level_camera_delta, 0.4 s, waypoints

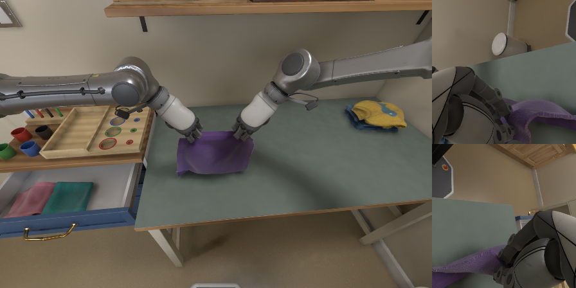R 95 396 426, -16 90 40, -73 16 -66, 0, tips 19 50 131, 23 61 136, 7 60 134, -11 55 131. L -87 400 427, 13 88 46, -82 -17 55, 0, tips 18 -49 132, 27 -64 136, 6 -62 136, -11 -55 131. Base. Head 0 46. Camera 1401, 0 72 69, 100 0 0

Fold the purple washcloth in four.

R500522470498499499500t503529483i498476489m499490495 L500522470497500501501t503470484i494525489m500513494r500500500
